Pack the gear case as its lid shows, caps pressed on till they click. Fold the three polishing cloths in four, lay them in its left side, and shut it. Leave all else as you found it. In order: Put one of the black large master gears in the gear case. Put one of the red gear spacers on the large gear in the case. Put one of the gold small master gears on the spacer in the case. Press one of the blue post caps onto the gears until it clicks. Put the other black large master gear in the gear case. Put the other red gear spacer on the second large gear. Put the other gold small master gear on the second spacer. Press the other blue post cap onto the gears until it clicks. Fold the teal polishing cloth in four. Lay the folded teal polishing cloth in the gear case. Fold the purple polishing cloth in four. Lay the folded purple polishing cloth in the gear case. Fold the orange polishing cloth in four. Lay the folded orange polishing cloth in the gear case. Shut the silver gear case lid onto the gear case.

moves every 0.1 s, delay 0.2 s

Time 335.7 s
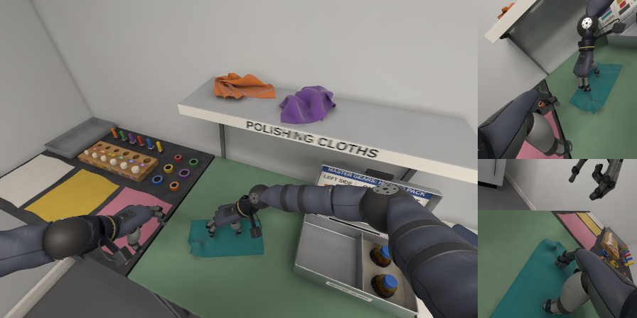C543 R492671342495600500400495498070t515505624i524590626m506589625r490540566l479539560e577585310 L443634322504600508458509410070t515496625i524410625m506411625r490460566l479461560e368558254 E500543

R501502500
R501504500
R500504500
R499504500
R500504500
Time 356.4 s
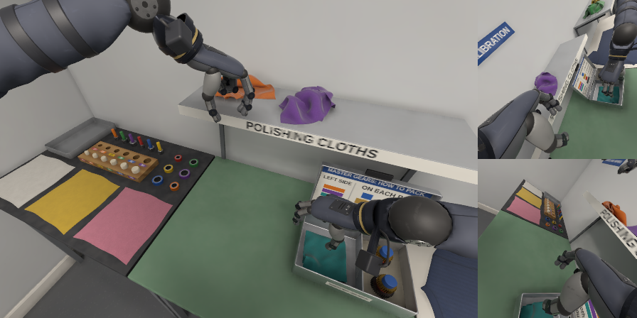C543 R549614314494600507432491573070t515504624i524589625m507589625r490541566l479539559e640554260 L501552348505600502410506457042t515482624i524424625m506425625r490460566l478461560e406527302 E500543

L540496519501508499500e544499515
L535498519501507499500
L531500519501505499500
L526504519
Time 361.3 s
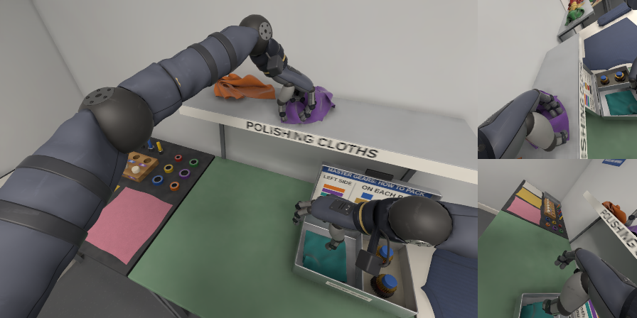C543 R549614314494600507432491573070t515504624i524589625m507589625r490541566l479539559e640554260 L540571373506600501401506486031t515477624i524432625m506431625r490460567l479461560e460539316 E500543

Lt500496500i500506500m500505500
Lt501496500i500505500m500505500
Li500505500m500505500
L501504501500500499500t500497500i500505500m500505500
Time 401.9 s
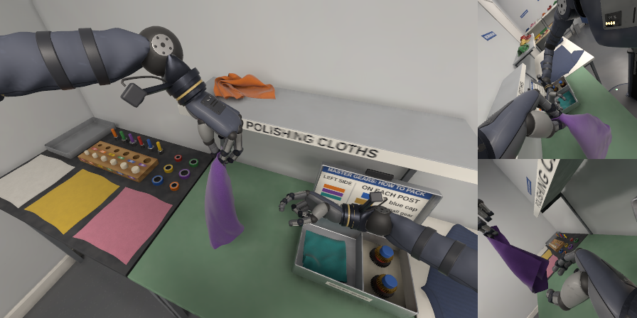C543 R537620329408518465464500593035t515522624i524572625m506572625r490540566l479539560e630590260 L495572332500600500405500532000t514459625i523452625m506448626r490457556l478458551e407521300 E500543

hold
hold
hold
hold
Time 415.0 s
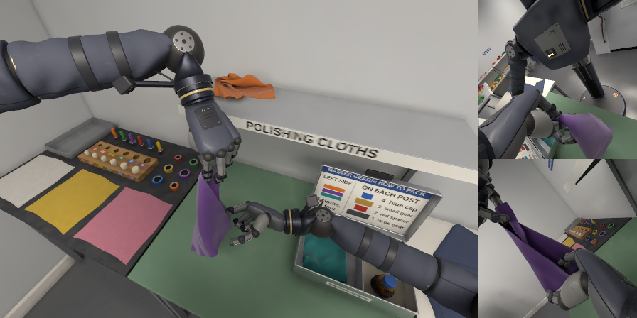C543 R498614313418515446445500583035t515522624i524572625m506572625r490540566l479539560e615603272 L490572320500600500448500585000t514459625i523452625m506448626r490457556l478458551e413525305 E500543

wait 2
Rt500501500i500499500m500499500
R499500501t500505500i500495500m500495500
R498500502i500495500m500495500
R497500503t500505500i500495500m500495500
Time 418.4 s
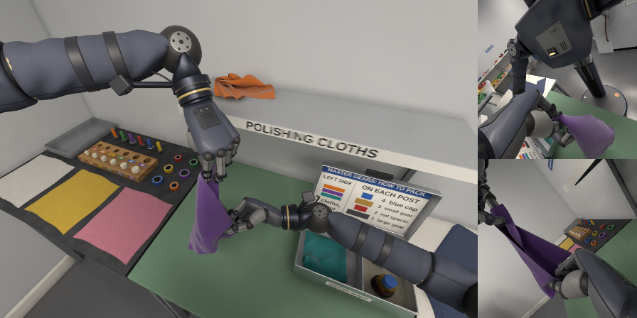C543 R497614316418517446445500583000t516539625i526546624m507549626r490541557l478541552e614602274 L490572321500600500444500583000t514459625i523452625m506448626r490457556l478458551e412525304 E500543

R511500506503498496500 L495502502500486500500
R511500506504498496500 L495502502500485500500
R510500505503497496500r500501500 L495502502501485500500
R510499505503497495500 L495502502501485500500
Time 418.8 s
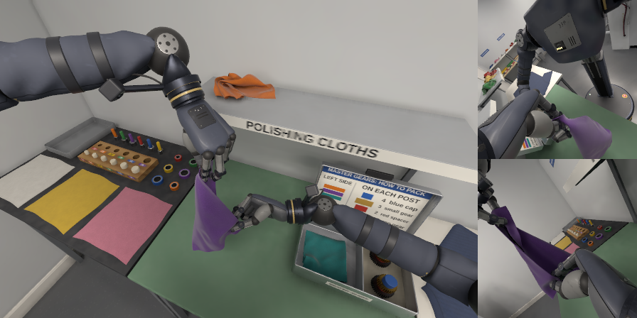C543 R501614318420523444443500582000t516540625i526547625m507549626r490542556l478542551e616599276 L488572321500600500431500572000t514459625i523452625m506448626r490457556l478458551e407524301 E500543

R509500505504498495500 L495503502500485499500
R509499504504498494500 L495503502500485500500e487497489
R508499503504497493500 L494503501500485500500e488496489
R508498503506497492500 L494503501500485500500e488496489
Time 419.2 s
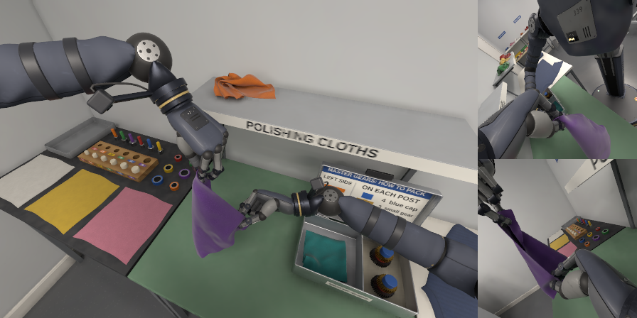C543 R506614321424532443440500580000t516540625i526547625m507549626r490543556l478542551e617596277 L486574323500600500416500554000t514459625i523452625m506448626r490457556l478458551e401525297 E500543

R508498503507498491500 L494505502500485501500
R508496503507498490500 L494506502500485501500
R507496503506498490500 L494506501500485501500
R507496503506498491500 L494506501500485501500
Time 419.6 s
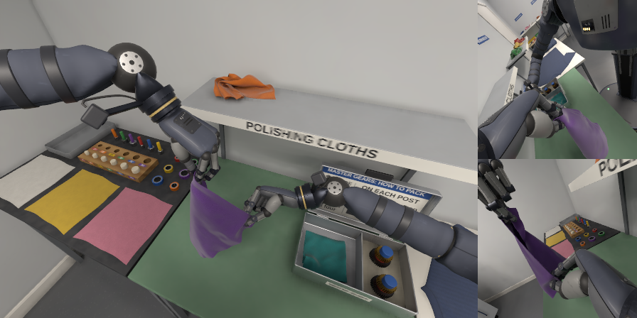C543 R509614322431545443437500577000t516540625i526547625m507549626r490543556l478542551e620590280 L484576323499600500406499534000t514459625i523452625m506448626r490457556l478458551e396523293 E500543

R506496502507498491500e504482508 L494507501501485501500
R506495501507498490500e504482508 L494508500501485501500e493494489
R506495501507498490500 L494508500500485501500e495493490
R505495500507498490500 L495509500500485501500e496493491
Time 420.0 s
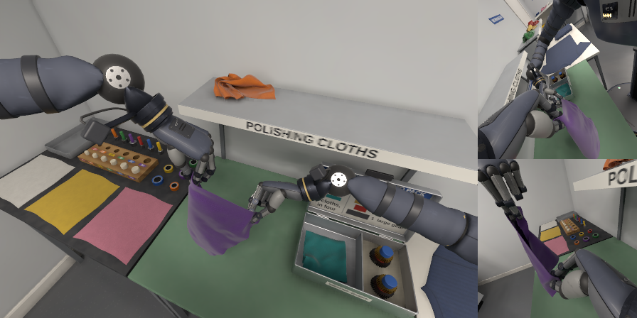C543 R513613324440560447435502576000t516540625i526547625m507549626r490543556l478542551e621583283 L481579324498600500401498511000t514459625i523452625m506448626r490457556l478458551e392523288 E500543

R505495500507498491500 L495510500500485501500
R505495499507497491500 L496510499500485502500
R504494498507497490500 L497510498500486502500
R504495496507498488500 L497510498501486503500e500495496
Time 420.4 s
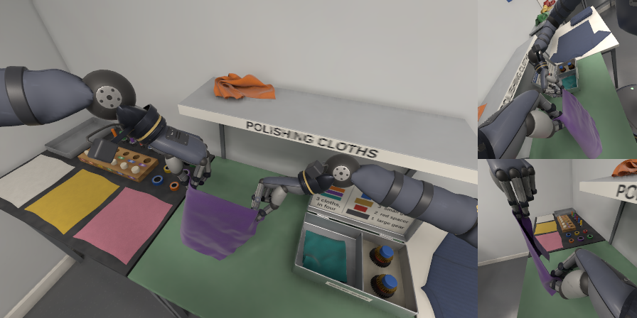C543 R516612324452573452433504574000t516540625i526547625m507549626r490543556l478542551e623577285 L479583324496600499401496488000t514459625i523452625m506448626r490457556l478458551e390520284 E500543

R504495495507498487500 L497511497501486503500e500498498
R503495495508498487500 L496513496500486503500e500500500
R502495495508498487500 L496514495500486504500e500501501
R502495494507498487500 L496515494500487504500e500503502
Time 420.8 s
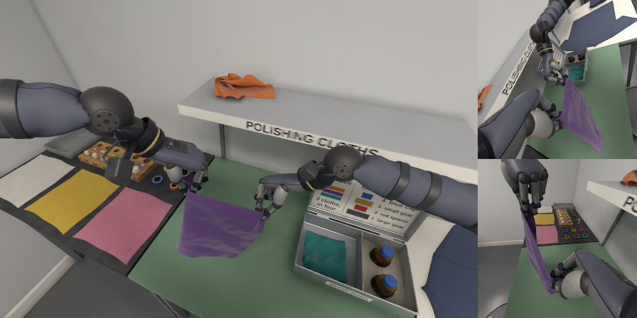C543 R518610323465584458432507573000t516540625i526547625m507549626r490543556l478542551e622571288 L477587323493600498405493469000t514459625i523452625m506448626r490457556l478458551e389517282 E500543

R503495493507498487500 L497514493500487504500e501505504
R503496493507498488500 L497514493500487504500e499508505
R502496494507499489500 L496514493500488503500e499509505
R501496494506499490500 L496513494500489503500e501505505
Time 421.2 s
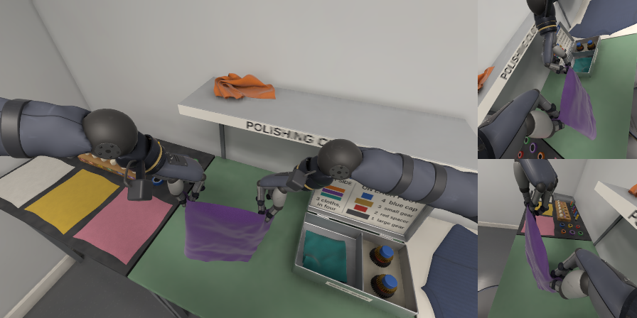C543 R520608321485594469431513572000t516540625i526547625m507548626r490543556l478542551e620566292 L475595321487599496415487448000t514459625i523452625m506449626r490457556l478458551e390519283 E500543

R501497494505498491500 L497512494500490503500
R501497494505498492500 L498511494500491503500
R501497494505499492500 L498510494500492502500
R501498495504499493500 L498509495501494502500
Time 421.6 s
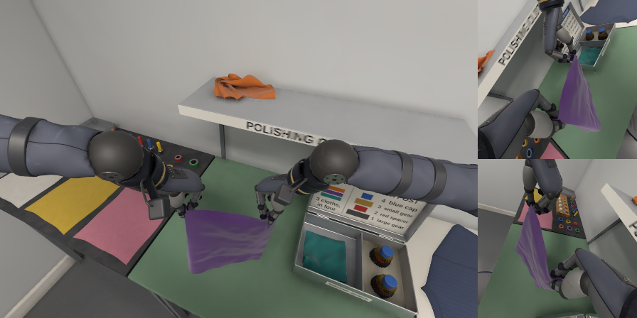C543 R522607319500598478432516572000t516540625i526547625m507548626r490543556l478542551e617563296 L474601318484598493426483435000t514458625i523451625m506449626r490457556l478458551e390522285 E500543

R501498496503499495500 L498507496501495502500i495515493
R501498497502499496500t502530486 L498505497500496501500
R501499497501500497500 L499504498499497501500
hold
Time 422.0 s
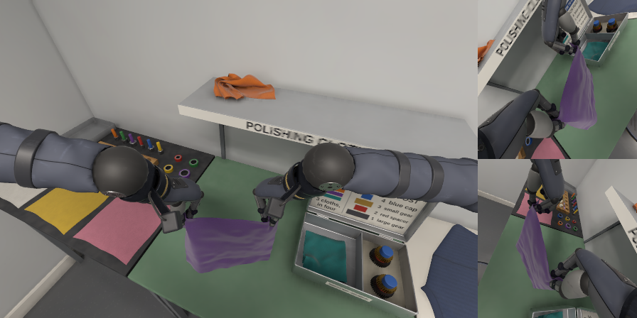C543 R522606317509598484433518572000t516540625i527548625m507548626r490543556l478542551e614560299 L473604316482598493433482428000t514458625i524451625m506449626r490457556l478458551e392522288 E500543

hold
hold
L499500499
hold
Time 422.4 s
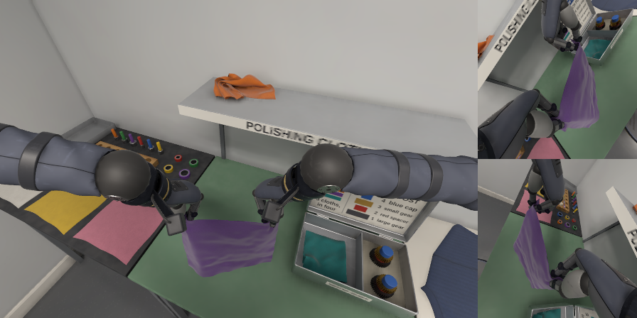C543 R522606316513598486433519572000t517541624i527548625m507549626r490543556l478542551e613560300 L473606315481598491436481426000t515458625i526452625m507449626r490457556l478458551e392523288 E500543

hold
hold
hold
hold
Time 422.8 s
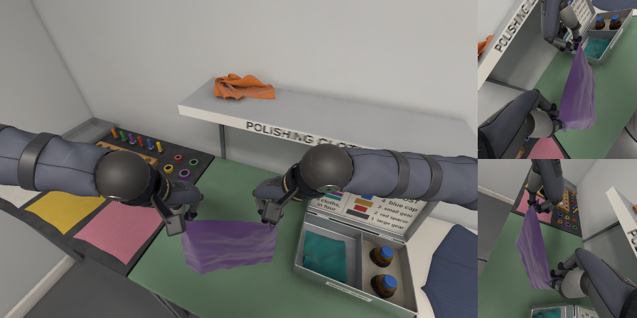C543 R522606316513598486433519572000t517541624i527548625m507549626r490543556l478542551e613560300 L473606315481598491436481426000t515458625i526452625m507449626r490457556l478458551e392523288 E500543

hold
hold
hold
R500500500500501500500 L500500500500498500500
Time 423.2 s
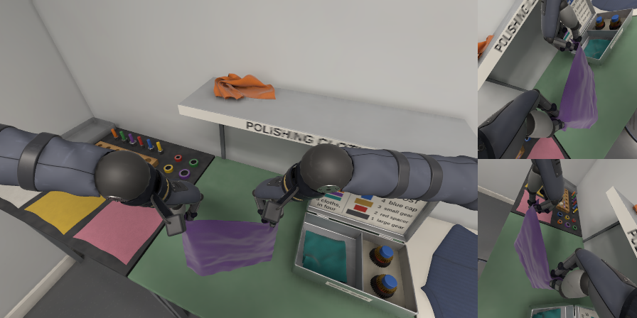C543 R522606316513598486433519572000t517541624i527548625m507549626r490543556l478542551e613560300 L473606315481598491436481426000t515458625i526452625m507449626r490457556l478458551e392523288 E500543

R500501500500502499500 L500500501500495500500
R501501500499503499500 L499501501499493500500
R501501501499504500500 L499501501499492501500
R501502502500505500500 L500502501499492501500e506496504
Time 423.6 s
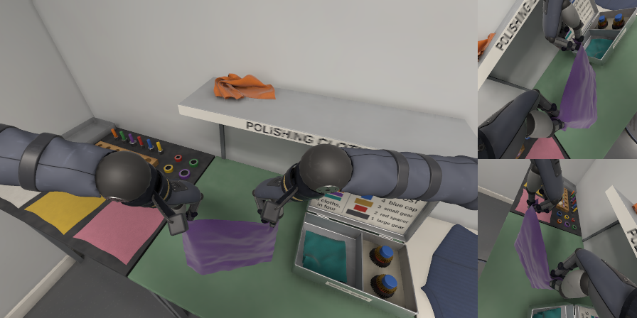C543 R522606316513598486434519573000t517541624i527548625m507549626r490543556l478542551e613560300 L473606315481598491438481424000t515458625i526452625m507449626r490457556l478458551e392523289 E500543

R501503501499505499500 L500502501500492501500
R501503501499504499500 L499503502500491500500
R500503502499504499500 L499503502499491500500
R500504502499505499500 L499504502499492501500
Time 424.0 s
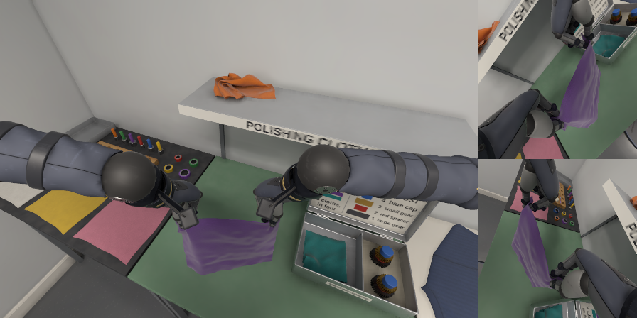C543 R523606317513598483440521577000t517541624i527548625m507549626r490543556l478542551e612560301 L472606316481597487449479417000t515458625i526452625m506449626r490457556l478458551e395521290 E500543

R501506503500505500500 L499505503499492501500
R501509506501505501500 L499509506500492500500
R501512509502505501500 L499512509502493499500
R499516514503505501500 L498516514503493499500
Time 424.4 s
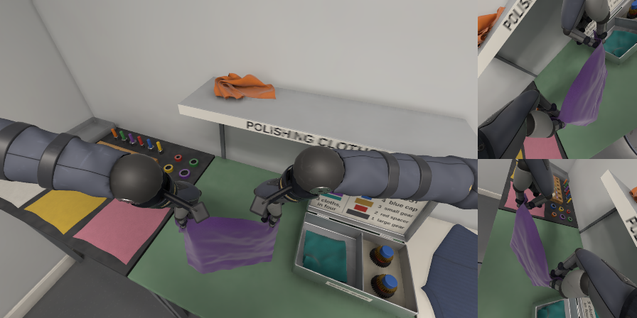C543 R523608318512598482446522581000t517541624i527548625m507549626r490543556l478542551e611561301 L472608317483597484460478411000t515457625i526452625m506449626r490457556l478458551e397522293 E500543

R498519518503504501500e498508500 L497519518504493499500e504512509
R498518519503503502500e499507499 L497518519504496499500
R499515518504502502500 L499515518504499499500e498517505
R500514518504502502500 L499513518504500498500i493514494e494523502
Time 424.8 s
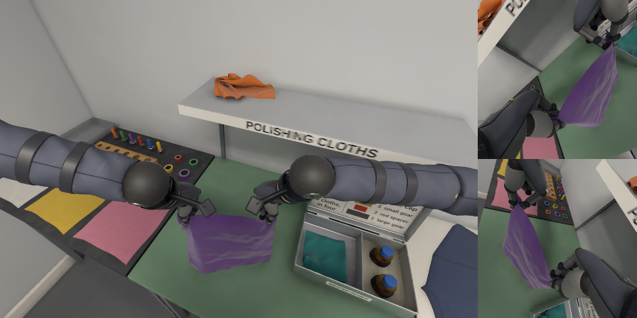C543 R522614323510598484451519585000t517541624i527548625m507549626r490543556l478542551e611565301 L472614321486598485469481407000t515457625i526452625m506449626r490457556l478458551e398527296 E500543

R500513519504502502500 L498513519504500498500e496520502
R499513519504501502500 L498513519504500499500
R499513519504501502500 L499514519504500499500
R500515518503502502500 L499515518503500499500
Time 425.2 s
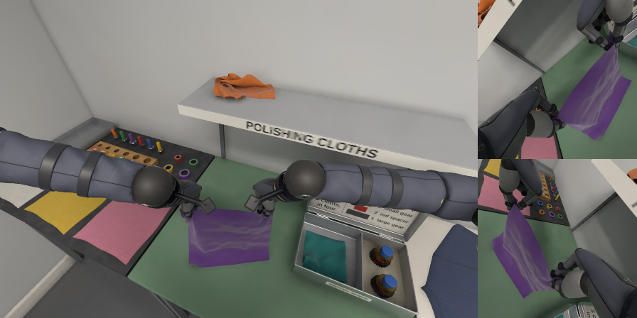C543 R522621331506599488453513588000t517541624i527548625m507549626r490543556l478542551e610568301 L471621330488599490471487405000t515457625i526452625m506450626r490457556l478458551e397535298 E500543

R500515517503502502500 L499515517503501498500
R499516516504501501500 L498515516504501498500
R498517516504501501500 L498516515504501499500
R498517516503502502500 L498517516503501499500
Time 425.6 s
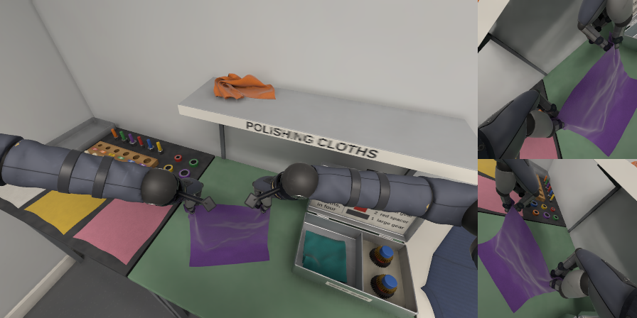C543 R521627339503600493455508589000t517541624i527548625m507548626r490543556l478542551e609572300 L470627338489599495470492405000t515458625i525452625m506450626r490457556l478458551e398541300 E500543

R500517516503502502500 L499518516503501499500e504511504
R500517516503501501500e495507501 L500517516503502499500
R500517516503501501500e493506502 L500517516503502499500
R500516516 L499516516503501499500
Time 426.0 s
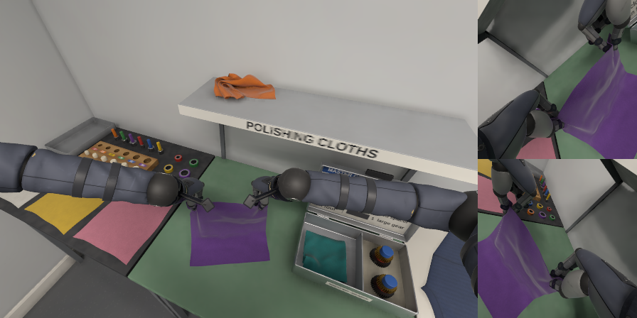C543 R520635347501600497457503590000t517541624i527548625m507548626r490543556l478542551e607577300 L469635346491600500469497405000t515458625i525452625m506450626r490457556l478458551e399546301 E500543

R500517515502502501500 L499517515502501499500
R500517516 L499517516
R500517516502501501500 L500517516501501499500
R500517516502501501500 L500517516502502499500
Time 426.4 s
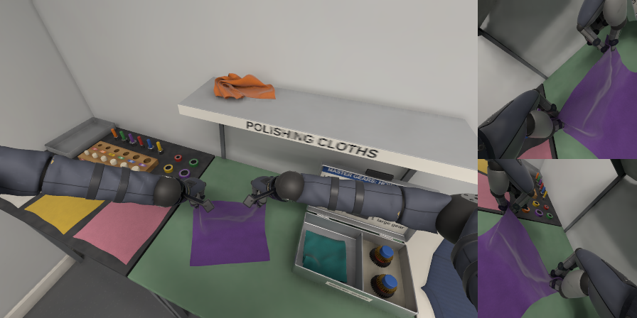C543 R520643355500600501459499591000t517541624i527548625m507548626r490543556l478542551e604580301 L469643354492600504466501406000t515458625i525452625m506450626r490457556l478458551e401551303 E500543

R500517516502501501500 L500517516
R500516517502501500500 L499516517502500499500
R500517517502501500500 L500516517503500499500e509513504
R500517517502500501500 L500517517503500499500
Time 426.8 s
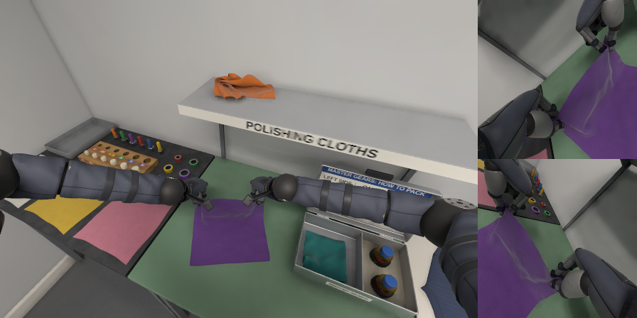C543 R520651362498600503460496592000t517541624i527548625m507548626r490543556l478542551e600584301 L469651361493600506464503407000t515458625i525452625m506450626r490457556l478458551e404557305 E500543

R500516517503500501500 L500516517502500499500
R501514518503500501500 L500514518502500499500
R500512518502500501500e488503504 L499512519503500499500
R500510520503500501500e488502505 L499511519503500499500
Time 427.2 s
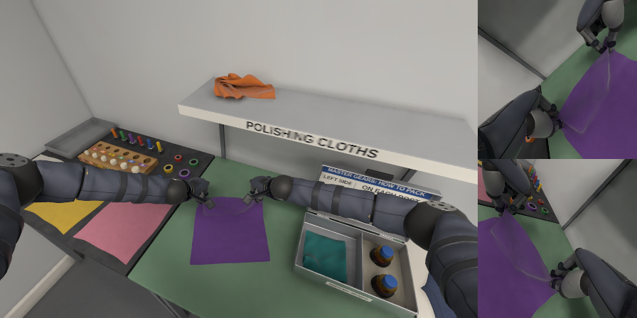C543 R520658370498600506461493592000t517541624i527548625m507548626r490543556l478542551e595587302 L469658369494599509464507407000t515458625i525452625m506450626r490457556l478458551e409563307 E500543

R500509520503500501500e487503504 L499510520503500499500
R500508519503501501500e488503503 L500507519503500499500
R500506517e488503503 L500506517
R500504515502500501500e490502503 L500504515502500499500
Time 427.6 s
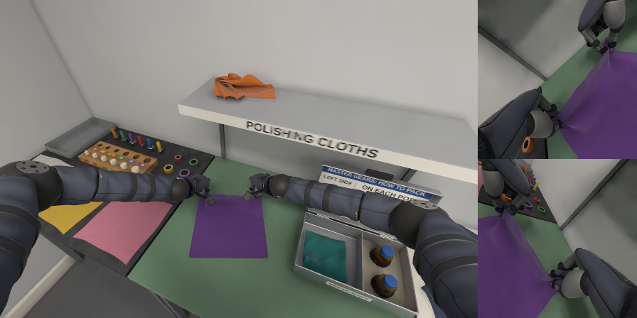C543 R520663378496599509460490591000t517541624i527548625m507548626r490543556l478542551e590589304 L469663376495599512464510407000t515458625i525453625m506450626r490457556l478458551e413568308 E500543

R500502512502500501500 L500503512
R500501506 L500501506
L500500502501500500500
L500499500
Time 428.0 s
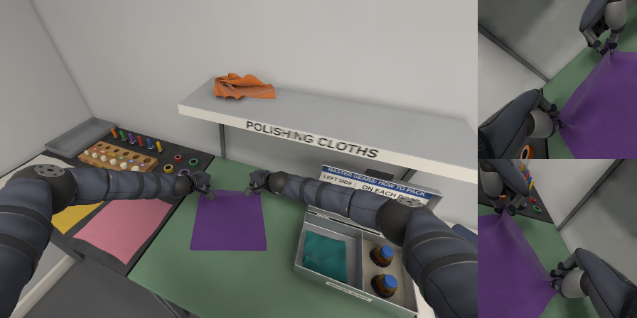C543 R520665385495599512461487591000t517541624i527548625m507548626r490543556l478542551e585589306 L468665384497599515465513407000t515458625i525453625m506450626r490457556l478458551e417571309 E500543

hold
hold
hold
hold
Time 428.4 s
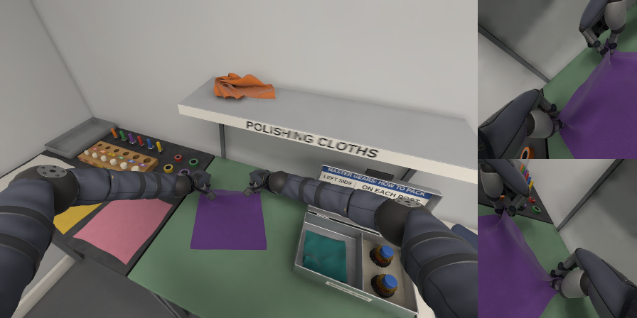C543 R519665386495599513461486591000t517541624i527548625m507548626r490543556l478542551e585589306 L469665385497599516464514408000t515458625i525453625m506450626r490457556l478458551e417571309 E500543

R500495495 L499495495
R500490489 L499490489500500499500
R500486485 L500486486
R500485483 L500485484
R500486483 L500486483499500499500e487489496
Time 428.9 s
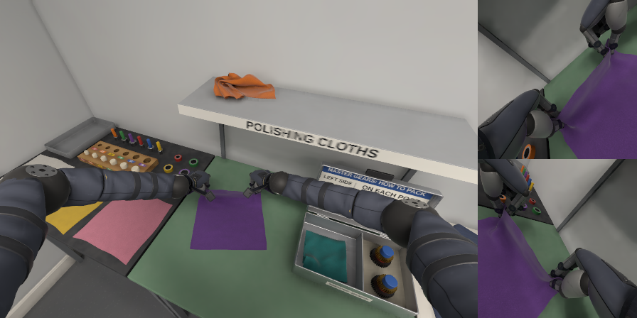C543 R520662383495599513461486591000t517541624i527548625m507548626r490543556l478542551e587589305 L468662382497599516465514408000t515458625i525453625m506450626r490457556l478458551e415570308 E500543

R500487483 L499487483e485489494
R500487482501500501500 L499487483500500499500e486491494
R500487481 L499486482501500498500e484493492
R500487480501501500500 L499487481501500498500
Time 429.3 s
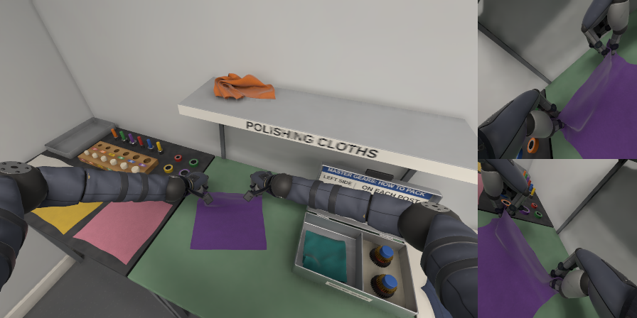C543 R520656375495599513461486591000t517541624i527548625m507548626r490543556l478542551e594588302 L468656375499599516465514407000t515458625i525453625m506450626r490457556l478458551e408566306 E500543

R500489480502501500500 L499490480501500498500
R500494479502501501500 L500494480501500498500
R500499479501501501500 L500498480501500498500
R500503479502502501500e507506491 L499502480502500498500
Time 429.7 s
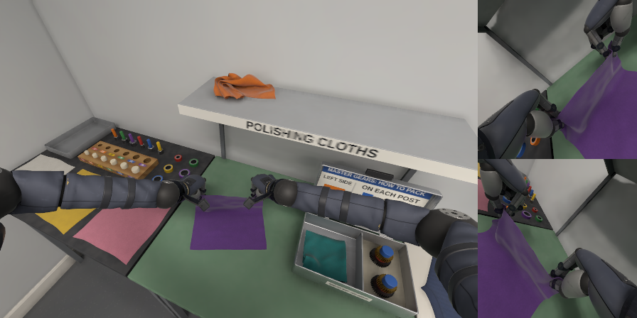C543 R520651368494599516462483591000t517541624i527548625m507548626r490543556l478542551e600588299 L468652368501598518465517408000t515458625i525453625m506450626r490457556l478458551e401564302 E500543

R500506478502502501500 L499506479502499498500
R500509478502502501500 L499509480e493511491
R500510481502502500500 L500510482501499498500e495509493
R500513483502501500500 L500513483502499498500
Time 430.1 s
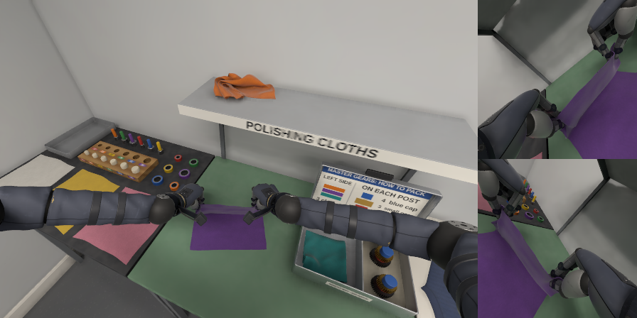C543 R520653357493598519465480592000t517541624i527548625m507548626r490543556l478542551e604591294 L468653357504598520467520408000t515458625i525453625m506450625r490457556l478458551e396568296 E500543

R500517484502501501500 L500516484
R500518484502501501500 L499518485501500498500
R500517484 L499517486502499498500
R500517485501501500500 L499517486
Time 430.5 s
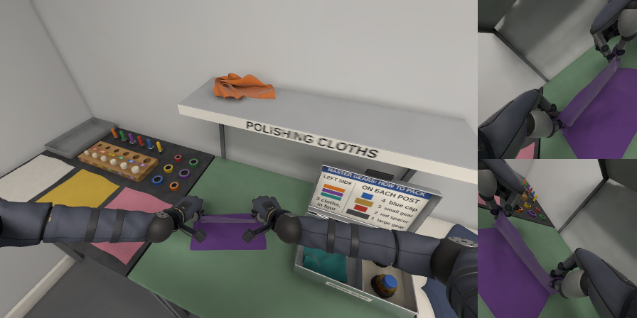C543 R520659350492597522468476592000t517541624i527548625m507548626r490543556l478542551e605597289 L468659350506597522468523408000t515458625i525453625m506450625r490457556l478458551e394574293 E500543

R500517487501502500500 L500516487501499499500
R500515488501502501500 L500515489501499499500
R500513489 L499514490501499499500e502510496
R500511491501501500500 L500511491500499499500
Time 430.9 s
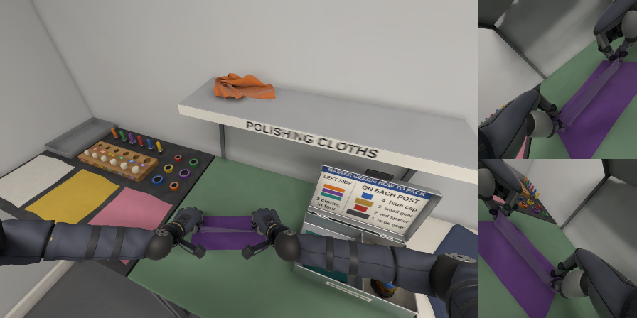C543 R520666344492597524470475592000t517541624i527548625m507548626r490543556l478542551e605603284 L468666344507597524470525408000t515458625i525453625m506450625r490457556l478458551e393581289 E500543

R500508493 L500508493
R500504496500501500500 L500504497500499500500
L500501499
hold
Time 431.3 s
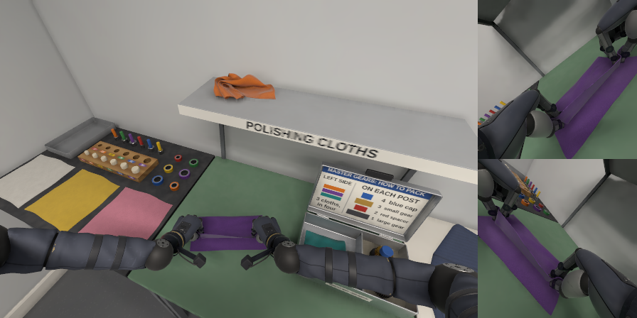C543 R520671340492596525471474592000t517541624i527548625m507548626r490543556l478542551e604606281 L468671341508597525471526408000t515458625i525453625m506450625r490457556l478458551e394584287 E500543

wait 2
R500500499e500498503 L500500498
R500500498t501519492i495495498m498494495r500499501l501499501 L500500497t503481492i497504498m499505496r500500501l500500501
Rt499491500i499515503m500518501r500498504l501498503 Lt501509500i501485503m500483501r500503503l500501503
R500499498t498468501i500536502m500534501r500499506l501497506 L500499498t500533500i499463501m500467500r500502506l500501505
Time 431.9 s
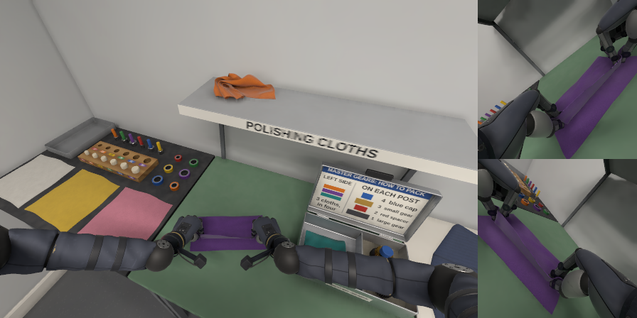C543 R520671340492597525471474592000t517541624i527548625m507548626r490543556l478542551e604606281 L468671341507597525472526408000t515458625i525453625m506450625r490457556l478458551e394585287 E500543

R500499498t499461500i499534500m500538500r500498508l500499505 L500499498t500540500i499463500m500464500r500501509l501502507
R500498498i499525497m500526498l500499503 L500499497i498475498r500500507
R500498497t500487498i498511497m500511498l500500502 L500498497t500513499i499489498l501501503
R500498497t499497500i499505499r500500502 L500498497
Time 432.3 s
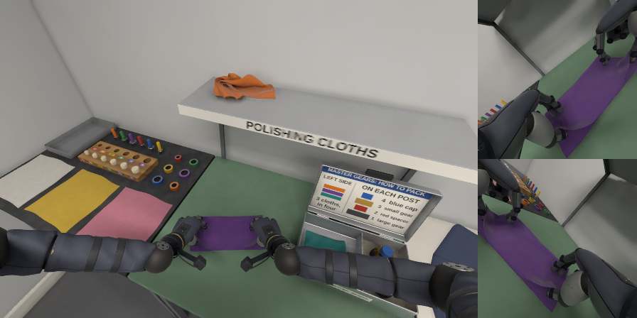C543 R520671339492597525471474592033t515524626i526572628m507572627r490541561l479539555e605606281 L468671340507597525472526408033t515475626i526428628m506427626r490460560l478460555e393585287 E500543

R500499497l500500502 L500498497
R500499496 L500498496
R500498495 L501498496
R500498495 L500499496
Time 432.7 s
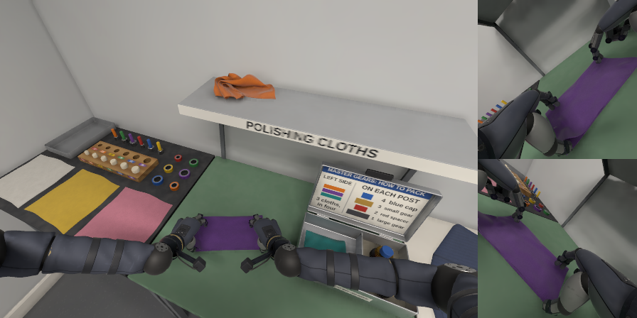C543 R520670338492597525471474592070t515504624i524589625m506589625r490540566l478539559e605606280 L468670339507597525472526408071t515496624i524411625m506410625r490460566l479461559e393584286 E500543

R500498496 L500498495
R500498496 L500497495
R500497495 L500497496
R500495495 L500496496
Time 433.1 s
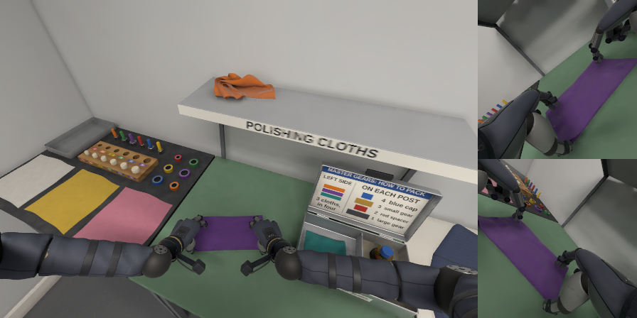C543 R520669336492597525471474592070t514504625i524589625m507589625r490540566l478539559e606606279 L468669337507597525472526408071t515496624i524410625m506410625r490460566l479461559e392584286 E500543

R501493496 L500493495
R500492496 L500491495
R499490497499497500500 L497488495499501500500
R498488499499494499500 L494484494498502500500e490484498
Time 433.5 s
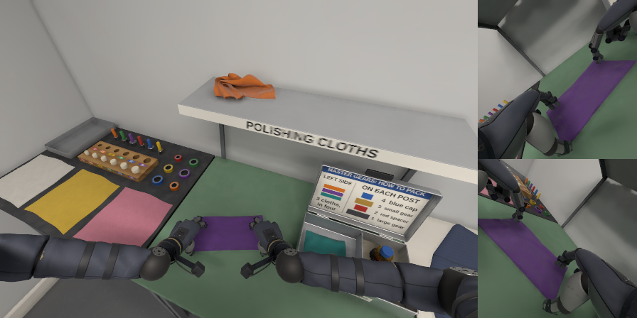C543 R520667334492597525471474592070t514504625i524589625m507589625r490540566l478539559e607606279 L468667335507597525472526408071t515496624i524410625m506410625r490460566l479461559e391584285 E500543

R497484500498492499500 L490480493498503501500
R497482500498490499500 L488476492497504501500
R497482500498488499500e509479512 L486475490496504501500
R496485501497487499500 L484474490496504502500
